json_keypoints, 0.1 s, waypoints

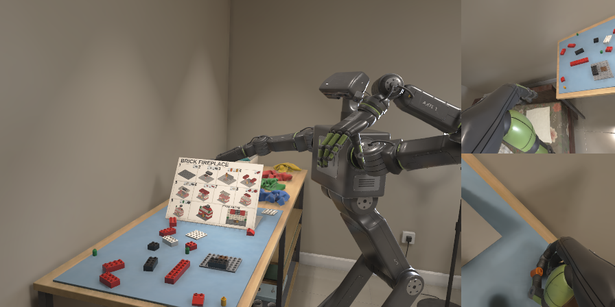R 549 -613 814, 0 0 -100, 94 -33 0, 3, tips 17 33 106, 18 59 108, 6 43 67, -10 40 59, -21 39 54. L 276 402 1229, 0 0 -100, -100 0 0, 96, tips 15 12 123, 21 -106 124, 4 -106 125, -13 -107 122, -28 -104 102. Base. Camera 781 1256 1410, -23 -96 -18, -97 23 3
{"right": {"points": [549.4, -613.6, 933.8, 538.1, -609.3, 813.9, 559.8, -616.8, 813.8], "thumb": [17.4, 33.0, 106.3], "index": [18.1, 58.7, 108.4], "middle": [6.3, 43.4, 67.1], "ring": [-9.7, 39.7, 59.3], "little": [-21.2, 39.4, 54.0]}, "left": {"points": [275.8, 401.6, 1348.6, 217.7, 401.5, 1228.6, 333.7, 401.5, 1228.6], "thumb": [15.0, 12.0, 123.1], "index": [21.1, -105.7, 124.2], "middle": [4.0, -106.2, 125.3], "ring": [-12.6, -106.9, 121.5], "little": [-28.2, -104.4, 102.2]}, "base": [0.0, 0.0, 0.000]}

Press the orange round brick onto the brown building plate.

{"right": {"points": [548.4, -611.7, 956.3, 538.7, -608.5, 836.3, 557.6, -615.0, 836.2], "thumb": [17.6, 38.6, 103.8], "index": [19.2, 50.9, 104.7], "middle": [6.3, 43.4, 63.4], "ring": [-9.8, 40.7, 57.2], "little": [-21.3, 40.6, 51.4]}, "left": {"points": [275.5, 401.4, 1348.7, 217.5, 401.3, 1228.7, 333.5, 401.3, 1228.7]}, "base": [-0.2, -0.1, 0.000]}
